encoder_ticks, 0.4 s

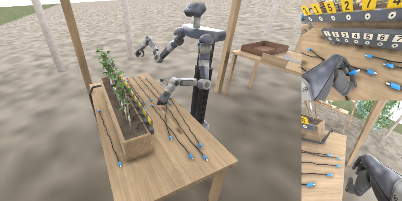R joints 32 51 42 85 7 -110 -38, 427 -534 222, 11 28 -95, 94 -34 1, 16, tips 17 25 107, 17 69 108, 6 43 74, -10 40 66, -21 39 60. L joints 58 23 -59 91 16 -64 50, 548 260 53, 17 -41 -90, -80 -59 11, 3, tips 18 -33 106, 18 -58 107, 7 -44 66, -10 -40 58, -21 -40 53. Torso joints 686. Base. Camera 1034 1327 854, -30 -78 -55, -92 39 -5
2415,2626,2525,3021,2123,791,1618,16,17,25,107,17,69,108,6,43,74,-10,40,66,-21,39,60,2709,2308,1377,3078,2226,1321,2620,3,18,-33,106,18,-58,107,7,-44,66,-10,-40,58,-21,-40,53,686,0,0,2048

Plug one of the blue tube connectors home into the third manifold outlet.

2415,2624,2526,3021,2123,792,1618,16,17,25,107,17,69,108,6,43,74,-10,40,66,-21,39,60,2610,2368,1434,3017,2148,1259,2852,0,19,-37,104,19,-52,105,7,-44,63,-10,-41,57,-21,-41,51,686,0,0,2048
